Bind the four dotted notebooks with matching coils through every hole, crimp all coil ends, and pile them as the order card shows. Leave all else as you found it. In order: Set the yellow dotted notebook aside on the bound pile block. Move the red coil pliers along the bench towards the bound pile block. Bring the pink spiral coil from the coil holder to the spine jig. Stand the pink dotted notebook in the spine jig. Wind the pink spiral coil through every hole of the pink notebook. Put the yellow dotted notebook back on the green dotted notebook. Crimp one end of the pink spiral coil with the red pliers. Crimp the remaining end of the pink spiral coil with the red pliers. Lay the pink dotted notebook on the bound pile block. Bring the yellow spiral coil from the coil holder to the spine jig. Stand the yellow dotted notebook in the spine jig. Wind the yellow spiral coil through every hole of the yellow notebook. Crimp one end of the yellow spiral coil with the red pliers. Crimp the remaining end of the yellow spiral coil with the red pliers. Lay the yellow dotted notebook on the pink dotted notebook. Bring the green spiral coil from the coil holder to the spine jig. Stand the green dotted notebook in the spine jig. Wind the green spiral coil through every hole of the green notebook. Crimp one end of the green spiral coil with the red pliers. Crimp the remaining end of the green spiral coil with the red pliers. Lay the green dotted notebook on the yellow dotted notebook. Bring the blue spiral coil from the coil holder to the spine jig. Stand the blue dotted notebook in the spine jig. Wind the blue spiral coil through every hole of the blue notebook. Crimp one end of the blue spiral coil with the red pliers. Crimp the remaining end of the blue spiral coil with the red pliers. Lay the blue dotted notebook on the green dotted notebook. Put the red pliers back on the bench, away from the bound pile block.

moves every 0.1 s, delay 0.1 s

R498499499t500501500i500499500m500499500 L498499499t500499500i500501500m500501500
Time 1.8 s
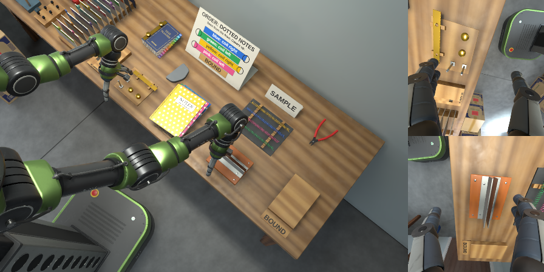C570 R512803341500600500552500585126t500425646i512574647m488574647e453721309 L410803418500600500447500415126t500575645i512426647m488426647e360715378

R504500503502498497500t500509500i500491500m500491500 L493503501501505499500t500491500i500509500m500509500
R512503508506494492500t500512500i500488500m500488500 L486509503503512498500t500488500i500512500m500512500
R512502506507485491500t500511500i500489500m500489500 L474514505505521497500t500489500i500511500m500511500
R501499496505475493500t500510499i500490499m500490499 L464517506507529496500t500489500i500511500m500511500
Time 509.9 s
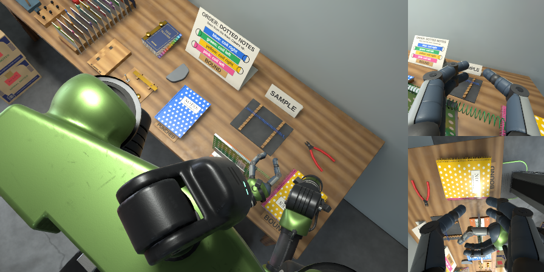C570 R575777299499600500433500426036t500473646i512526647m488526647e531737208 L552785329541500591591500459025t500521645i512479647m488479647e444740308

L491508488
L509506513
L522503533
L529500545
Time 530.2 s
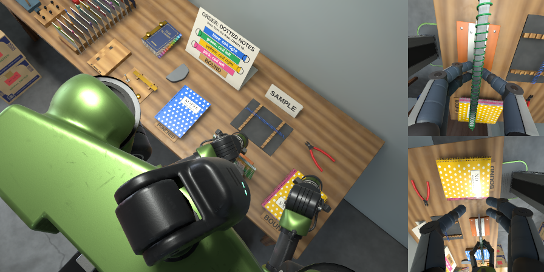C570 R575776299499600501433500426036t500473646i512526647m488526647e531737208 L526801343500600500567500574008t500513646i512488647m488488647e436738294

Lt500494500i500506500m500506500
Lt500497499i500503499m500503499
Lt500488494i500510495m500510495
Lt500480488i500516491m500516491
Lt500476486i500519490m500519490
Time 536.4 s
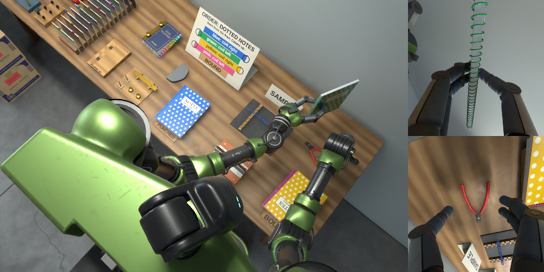C570 R619814346500600500421500439083t500449646i512550647m488549647e560759262 L604780381595500532468504595002t500509644i512490646m488490647e479763313

R499510499 L499510499
hold
hold
hold
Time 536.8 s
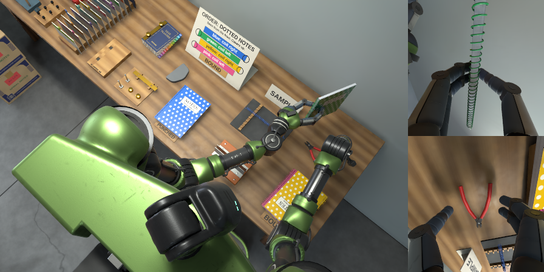C570 R619818346500600500421500438083t500449646i512550647m488549647e560764262 L604783381595500532468504595002t500509644i512490646m488490647e478768313

hold
L499499500
hold
R500504499 L501503497
R500512499 L507512491
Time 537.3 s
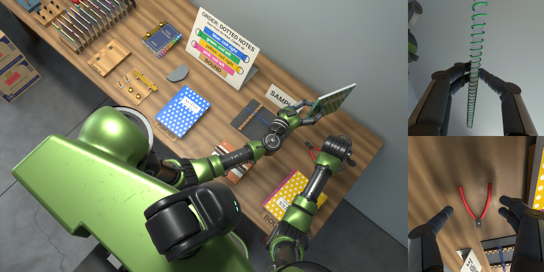C570 R619818346500600500421500439083t500449646i512550647m488549647e560763262 L604784382595500532468504595002t500509644i512490646m488490647e478768313

R500519499 L513523484
R500522499500500501500 L520533478
R500521499 L521536477
R500519499 L518532480
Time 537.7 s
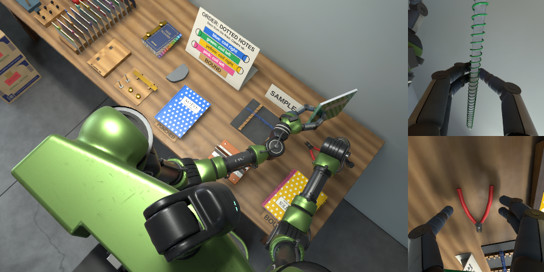C570 R620824346499600499421499439083t500449646i512550647m488549647e560763262 L608792377595499532468504595002t500509644i512490646m488490647e485766313

R499515499 L513526485
L508520489
R498503499 L504515492
hold
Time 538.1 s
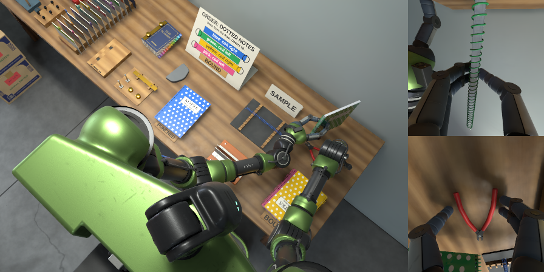C570 R620829346499600499421499439083t500449646i512550647m488549647e560763263 L613801372595499532468504595002t500509644i512490646m488490647e492763314

L500503498500500501500
Lt500480490
hold
hold
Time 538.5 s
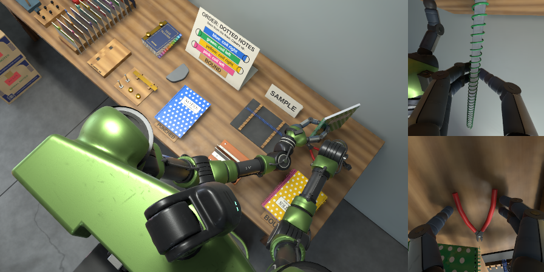C570 R620829346499600499421499439083t500449646i512550647m488549647e560763262 L614802371595500532468503595002t500509645i512490646m488490647e492763314

hold
hold
hold
hold
L498499499
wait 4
R500500500
R500501500
hold
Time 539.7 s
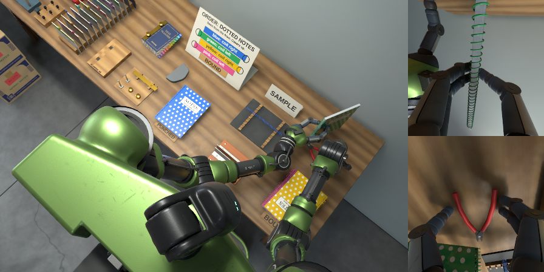C570 R620829346499600499421499439083t500449646i512550647m488549647e560763263 L613803371595500532468503595002t500509645i512490646m488490647e492763314

R499501499
R499502499
hold
R499503499
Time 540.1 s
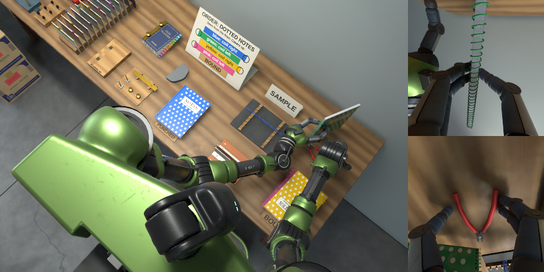C570 R620830346499600500421499439083t500449646i512550647m488549647e560763263 L613802371595500532468503595002t500509645i512490646m488490647e492763314

R499499499
hold
hold
Rt500501500
hold
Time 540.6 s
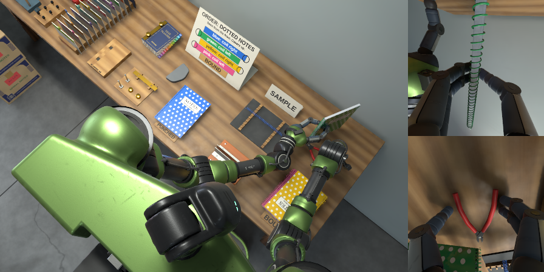C570 R620830346499600500421499438084t500449646i512550647m488549647e560763263 L614803371595500532468503595002t500509645i512490646m488490647e492763314

hold
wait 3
R498499500499500500500 L500504500
L502508500
R498500499499501500500 L502512500
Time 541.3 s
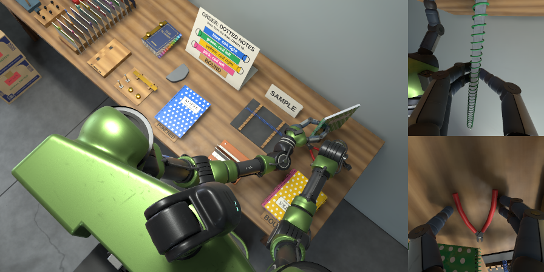C570 R620829346499600499421498439083t500449646i512550647m488549647e560763263 L614804371595500532468503595002t500509645i512490646m488490647e493763314

L501512500
L499508499
hold
hold
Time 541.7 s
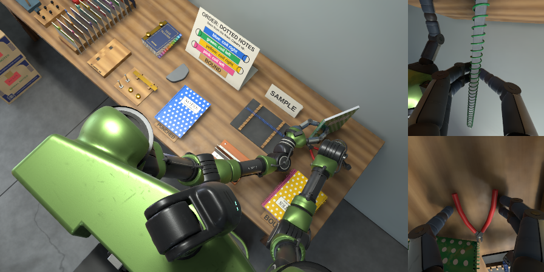C570 R619829346499600499421498439083t500449646i512550647m488549647e560763263 L614807371595500532468503595002t500509645i512490646m488490647e496761315

hold
L499499500
Rt500509500i500491500m500491500
Rt500512500i500489500m500489500 L499499500
Rt500512500i500489500m500489500
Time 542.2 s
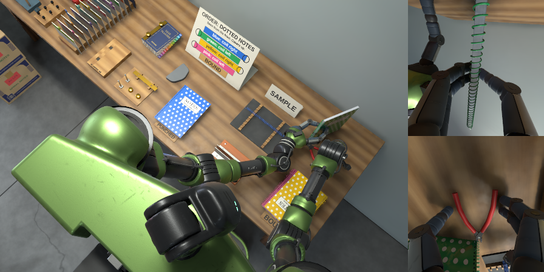C570 R619829346499600499421499439077t500451645i512546647m488546647e560763263 L614807371595500532468503595002t500509645i512490646m488490647e496761315

Rt500512500i500488500m500488500
Rt500499500i500501500m500488500
Rm500488500
hold
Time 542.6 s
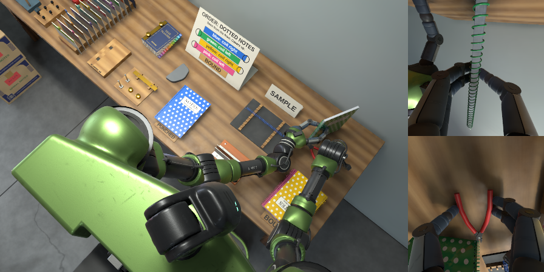C570 R619829346499600499421499439059t500459645i512538647m488533647e560763263 L614807371595500532468503595002t500509645i512490646m488490647e496761315

R499500500t500509499i500492499m500498499
Rt500518497i500486498m500496498
Rt500522496i500483497m500493497
Rt500515497m500491497
